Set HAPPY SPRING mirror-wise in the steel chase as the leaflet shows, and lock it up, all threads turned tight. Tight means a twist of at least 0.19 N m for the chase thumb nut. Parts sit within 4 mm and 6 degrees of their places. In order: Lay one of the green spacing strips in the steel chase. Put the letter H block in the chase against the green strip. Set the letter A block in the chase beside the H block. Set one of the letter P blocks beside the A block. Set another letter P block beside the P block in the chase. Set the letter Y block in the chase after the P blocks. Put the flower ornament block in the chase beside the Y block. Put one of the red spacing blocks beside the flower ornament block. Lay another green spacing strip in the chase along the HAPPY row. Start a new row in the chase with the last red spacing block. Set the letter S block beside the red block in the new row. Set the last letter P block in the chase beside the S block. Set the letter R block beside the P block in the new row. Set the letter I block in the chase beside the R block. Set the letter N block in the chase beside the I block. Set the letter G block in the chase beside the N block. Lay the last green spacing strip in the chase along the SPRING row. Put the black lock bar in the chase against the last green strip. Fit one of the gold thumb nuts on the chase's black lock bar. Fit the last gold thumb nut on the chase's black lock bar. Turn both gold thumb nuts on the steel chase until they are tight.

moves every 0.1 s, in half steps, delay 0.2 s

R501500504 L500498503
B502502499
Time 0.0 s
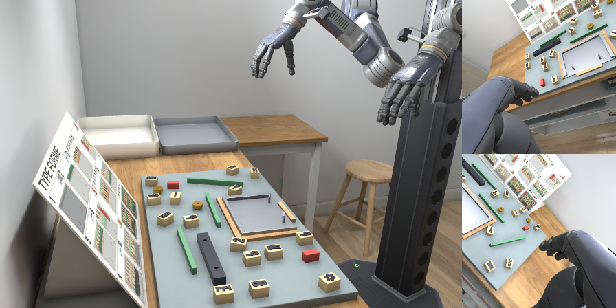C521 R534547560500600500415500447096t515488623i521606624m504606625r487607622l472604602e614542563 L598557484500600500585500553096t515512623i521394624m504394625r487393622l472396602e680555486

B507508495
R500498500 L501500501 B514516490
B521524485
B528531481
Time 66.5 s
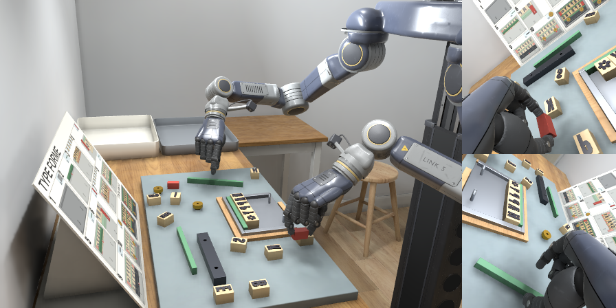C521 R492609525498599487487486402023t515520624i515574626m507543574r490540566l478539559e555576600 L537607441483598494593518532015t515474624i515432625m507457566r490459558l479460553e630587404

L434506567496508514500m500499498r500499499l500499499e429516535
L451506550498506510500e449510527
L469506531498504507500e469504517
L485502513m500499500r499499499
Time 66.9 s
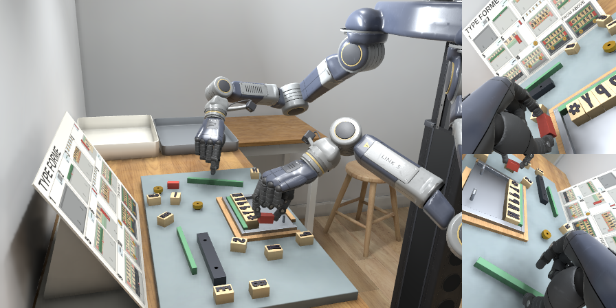C521 R491609525498599487487486402023t515520624i515574626m507543574r490540566l478539559e555576600 L523607455475597493593526527015t515474624i515432625m507456564r490459557l478459552e612594413

hold
hold
R501510499t500502501i500497500 L501508499501500501500
R501520499t500509501i500494500 L500514500503502503500
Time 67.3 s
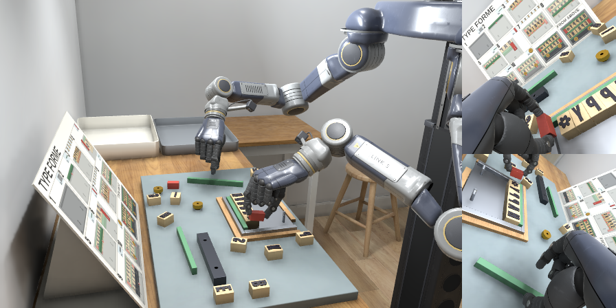C521 R492609525498599487487486402023t515520624i515574626m507543574r490540566l478539559e555576600 L518608459473596492593528525016t515474624i515432625m507455563r490458556l478458551e608595415

R501526499t500504500 L500516500
R501528499t500506500i500494500 L500512503500500500500
R501522499t500503499 L500506506
R503516500t501508498i501493498m500500498r500501498l501500499 L500502506
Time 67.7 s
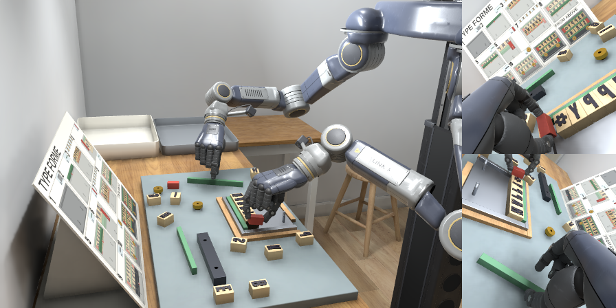C521 R492614525498599486487486402015t515526625i515568626m507543574r490540566l478539559e556577599 L518611459472596493592529524016t515474624i515432625m507455563r490458556l478458551e610595415

R503508500t500502499i500497499m499500500r500501500l501500500 L501502501
R503504500t501505499i501494499m500500499r500500499l500500499 L501502499
Rt500498501i500501501m500500501r500500501l500500501 L503506497
Rt500504499i500496499m500500499r500500499l500500499 L501510499
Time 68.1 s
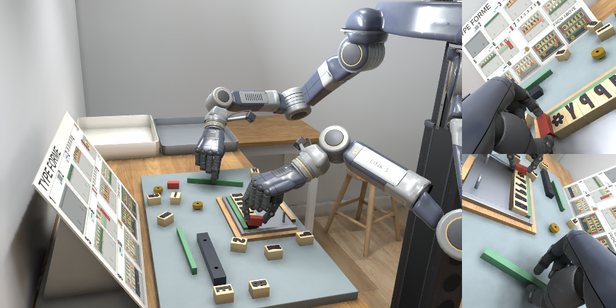C521 R492617525498599486487486402007t515531623i515563624m506543573r490541565l479539559e557579598 L517612460472596493592529525016t515474624i515432625m507455563r490458556l478458551e609595416

Rt499497501i499503501m500500501r500500501l500500501 L501512499
L501512499
hold
L501502499
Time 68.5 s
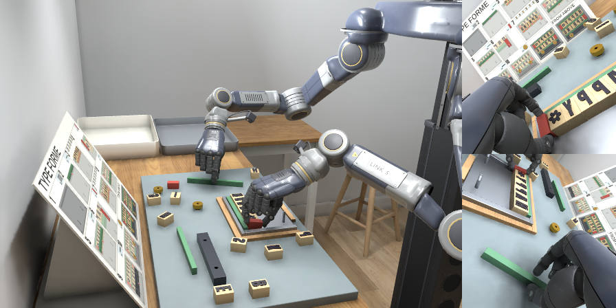C521 R492617525498599486487486402006t515532624i515562625m507543574r490540566l479539559e557579598 L517614460472596493592529525016t515474624i515432625m507455563r490458556l478458551e610596416

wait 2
L503500500
hold
Rt500505500i500495500 Lt501490498i501509498
Ri501494500 Lt500497499i500503499
Rt500505500i501494500 L501496499t500501500i500499500
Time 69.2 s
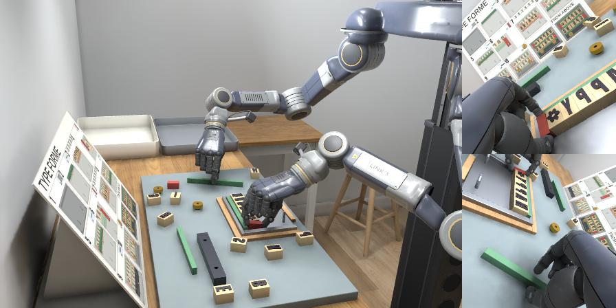C521 R492617525498599486487486402009t515529624i515564626m507543574r490540566l479539560e557579598 L517615460472596493592529525016t515474624i515432625m507455563r490458556l478458551e611596416

Rt500505500i501494500 L501494499t500502500i500498500
Rt500504500i500494500 L503492500t500503500i500497500
Rt500501500i500496500 L503488500t500504500i500496500
Rt501505498i501493497m500500499r500500499l500500499 L503482500t500504500i500498500m500500501r500500501l500500501
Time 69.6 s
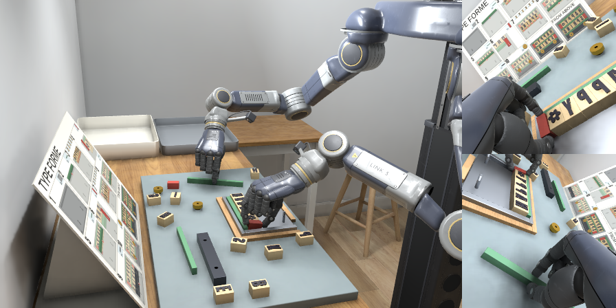C521 R492617525498599486487486402001t515534624i516558626m507543574r490540566l479539560e557579598 L517615460472596493592529525018t515476624i515430625m507455563r490458556l478458551e611596416

Rt501510496i502489495m500500497r500500497l501500497 L503476500i500499500m500501505r500500503l501502503
R500498500t501514495i502487494 L501472499m500500506r500501503l500501503
R501488499i502489495m500500497r500500497 L501476499m500500506r500502507l501502505
R504476499t502514496i502488496m500500497r500500497l501500498 L501484499i500499500m499500506l500501503
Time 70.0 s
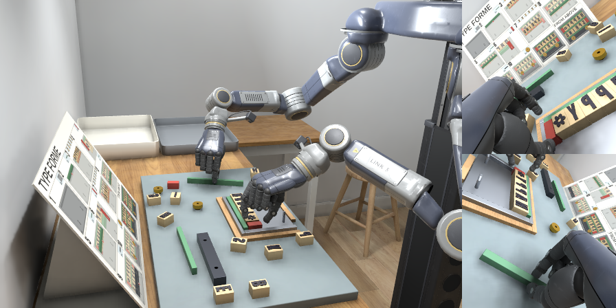C521 R492617525498599487487486402000t515535624i516555625m507543572r490540564l479539558e557579598 L517610460472596493593529525024t515480624i515427625m507456566r490458558l478459553e609596416

R507460493500504500500m500500497l500500498e494486511 L499488493500504497500r500500504
R512452484500512500500t502513496m500500497r500500497l500500498e498486513 L494490484502510490500m500501504r500500502l500500502
R530462462500530500500i502487495m500500497r500500497l500500498e515502508 L481494464504522478500m500500502r500500502
R549478437503546500500 L469498445505534466500m500500501
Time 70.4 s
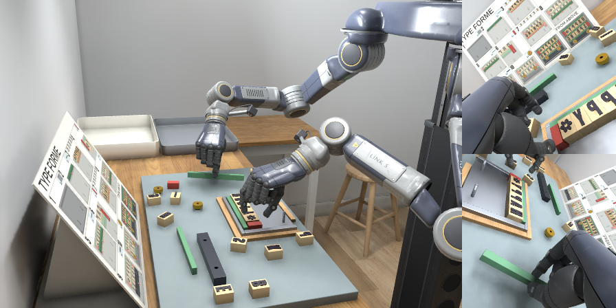C521 R492611524498599487484486402000t515536624i516556626m507544569r490540561l479539555e556578599 L517607459474596494594527522024t515480624i515426625m506456573r490459564l478461557e607595415

R559490422503556500500m500500497r500501497l500501498 L464498436503538462500l501500501
R562494417500562500500 L462500437501540462500l501500501
R562496417500564500500 L469500450499534469500
R561496418500564500500m500501498r499501499l500501498 L480500469500522479500e466456477
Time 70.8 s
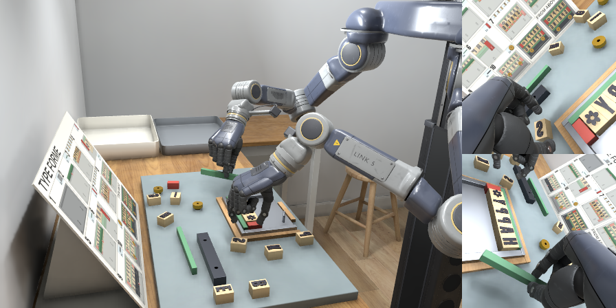C521 R502607510494599490451488413000t515536624i516556626m507544566r491540558l479540553e560581599 L511607447498600499600502499024t515480624i515426625m506456574r490460566l478461559e599584404

R561498421500562500500 L488504481499514487500
R556500428500558500500e471530399 L496502490500508494500
R550500433501554499500r500502499e460512399 L500500497
R543502443501548499500e464504403
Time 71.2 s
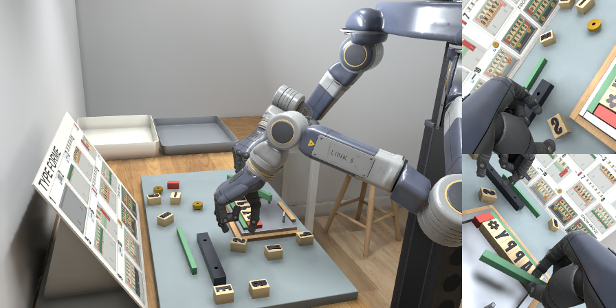C521 R516607492491599493418488444000t515536624i516556626m507545563r490541557l478541551e561592582 L507608440513599497598487483024t515480624i515426625m506456574r490460566l479461559e591573398

R533504456500536500500e476500425
R521502476500522500500
R510500491
L503498503
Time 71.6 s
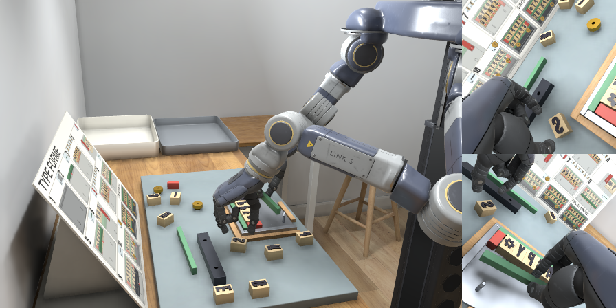C521 R524608481490599497404489473000t515536624i516556626m507545563r490543556l478541551e554594562 L506608440513599498598487482024t515480624i515426625m506456574r490460566l479461559e591573398

hold
hold
hold
hold
R500500503
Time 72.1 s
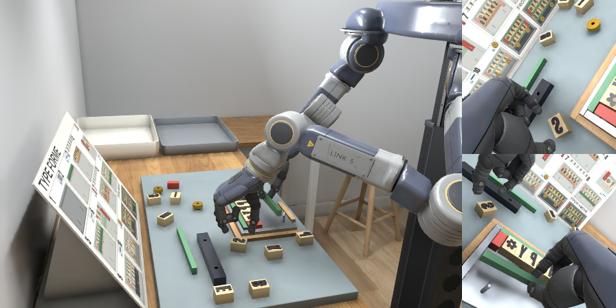C521 R524608480490599497404489474000t515536624i516556626m507545563r490543556l478541551e553594560 L507608440513599498598487482024t515480624i515426625m506456574r490460566l479461559e591573398

hold
R500500503
hold
hold
R503512500504506502500
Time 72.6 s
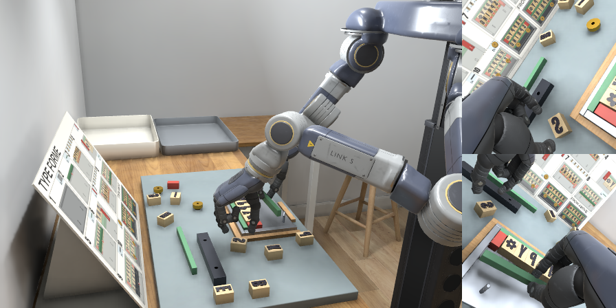C521 R524608481490599497404489474000t515536624i516556626m507545563r490543556l478541551e553594560 L507608440513599498598487482024t515480624i515426625m506456574r490460566l479461559e591573398

R503526500508510500500
R501524499508506500500
R501516499504502502500
R503510500503500503500
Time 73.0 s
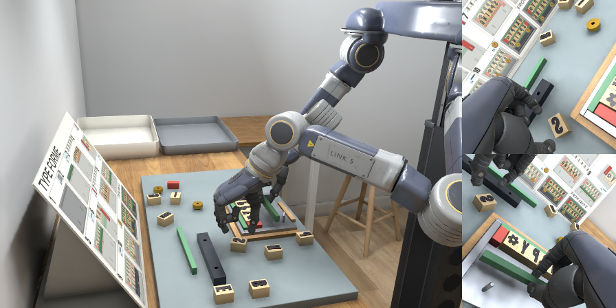C521 R524611481490599502403490478000t515536624i516556626m507545563r490543556l478541551e553594558 L507608440513599498598487482024t515480624i515426625m506456574r490460566l479461559e591573398

R501506501501500501500 L501498504
R501502499
R503500497497500500500
R503502500496500498500
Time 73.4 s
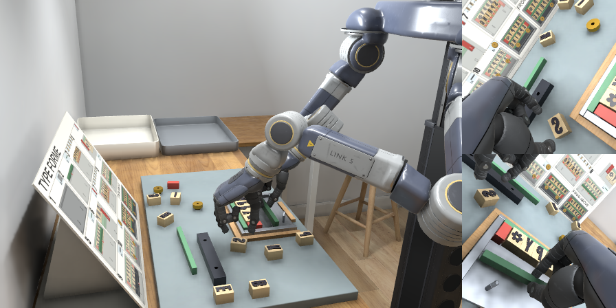C521 R524614480488599503403490478000t515536624i516556626m507545563r490543556l478541551e554594558 L507608441513599498598487482024t515480624i515426625m506456574r490460566l479461559e591573398

R501504501493500498500
R501506504493500498500
R501506504493500498500
R500506503
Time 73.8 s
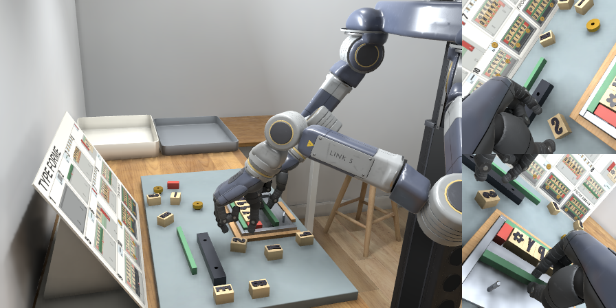C521 R524614480490599500403490479000t514536624i516556626m507545563r490543556l478541551e555595559 L507608441513599498598487482024t515480624i515426625m506456574r490460566l479461559e591573398

R501506501
hold
R501500501
hold
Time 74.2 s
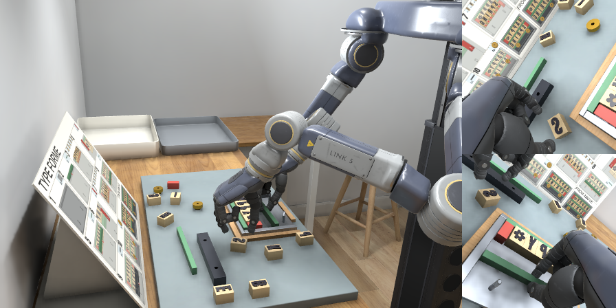C521 R524616480490600498403490479000t515536624i516556626m507545563r490543556l478541551e557596561 L507608440513599498598487482024t515480624i515426625m506456574r490460566l479461559e591573398

hold
R504498504496494514500t501506498i501494498e510504518
R508496506493490528500t500499500i500499500
R510494505493494531500t500499500i500501500
R508492503493498528500t500498500i500503500
R504494502495500524500t500497500i499504500
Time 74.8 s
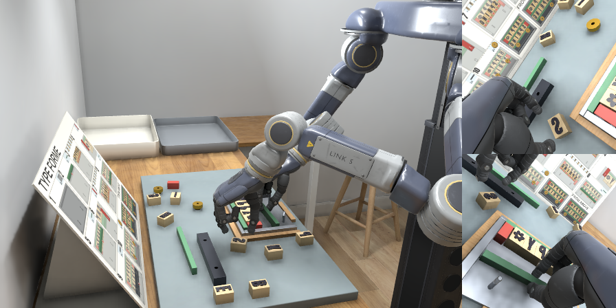C521 R524616480483598496404483476000t514535624i516556626m507545563r490543556l478541551e560597564 L507608440513599498598487482024t515480624i515426625m506456574r490460566l479461559e591573398

R500496500495500518500t501492500i499509500m500500502r500499502l500499501
R493498498497500511500t501486500i499516500m500499505r500497503l500498505
R485498498498500507500t501489500m500499504r500499505
R476498495i500508500m499499507r500499503
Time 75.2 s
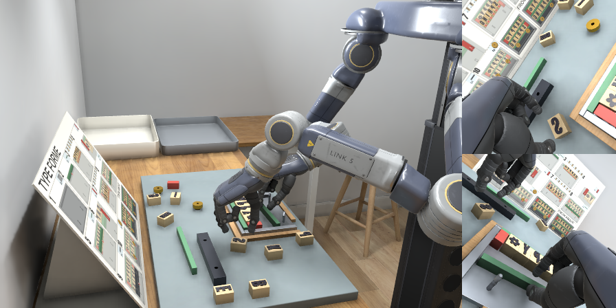C521 R524614480463592490411462476007t514531624i515561626m507545564r490543556l478541551e563598568 L507608440513599498598487482024t515480624i515426625m506456574r490460566l479461559e591573398

R471498494t500498500m499500506r500500502l501500502
R473498494m500500505r500501504l501500502
R476500495r500500504
R480500496m500500502r500500503l500500502
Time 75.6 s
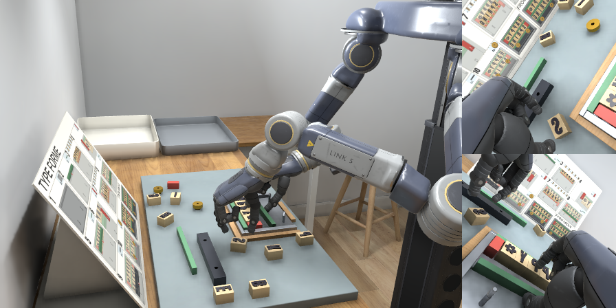C521 R519614479460591489412459477024t515520624i515574626m506543571r490541561l478539556e562598568 L507608441513599498598487482024t515480624i515426625m506456574r490460566l479461559e591573398

R486498496m500500501l500500502
R493498498r500499501e487494498
R497498500r500499501
Rr500499501
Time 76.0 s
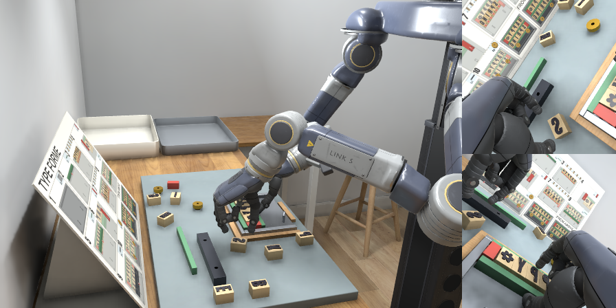C521 R515614478461591489412459476024t515520624i515574626m506543574r490541564l478539558e560597567 L507608440513599498598487482024t515480624i515426625m506456574r490460566l479461559e591573398

hold
R506498503501500499500
R508496503502500496500
R508488503500500492500
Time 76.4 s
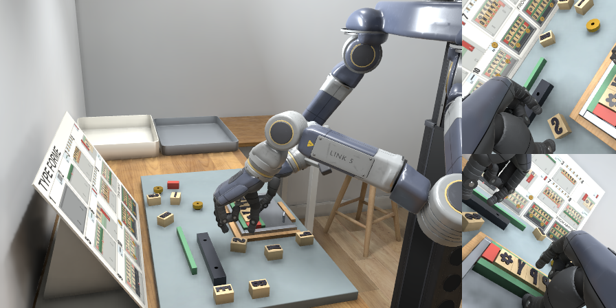C521 R514614478461591489412459476025t515519625i515574626m506543574r490540566l478539559e559596567 L507608441513599498598487482024t515480624i515426625m506456574r490460566l479461559e591573398

R506478503502500487500
R503474503505500485500
R500474500505500485500
R500484500
